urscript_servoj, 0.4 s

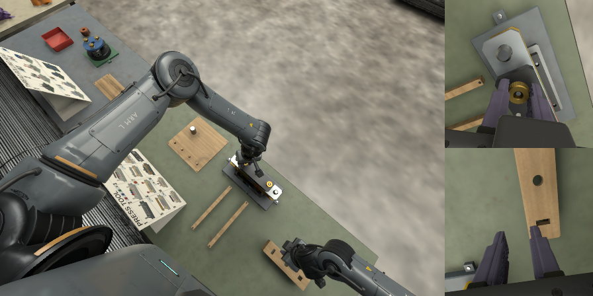R joints 68 52 -123 120 -49 -35 69, 251 -250 132, 0 0 -100, -99 17 0, 29. L joints 86 9 -130 83 -49 0 -149, 458 73 159, 0 0 -100, 71 -71 0, 26. Torso joints 612. Base. Camera 207 31 939, 30 20 -93, 56 -83 0
servoj([1.1858, 0.9098, -2.1411, 2.0950, -0.8620, -0.6167, 1.1967]) # right
rq_move(175) # right
servoj([1.4962, 0.1546, -2.2641, 1.4564, -0.8618, 0.0004, -2.5991]) # left
rq_move(185) # left
set_torso([0.612])
set_base([0.000, 0.000, 0.0000])

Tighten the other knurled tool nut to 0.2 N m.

servoj([1.4890, 0.1576, -2.2561, 1.4511, -0.8676, -0.0027, -2.5709]) # left
rq_move(144) # left
set_base([0.000, 0.000, -0.0004])
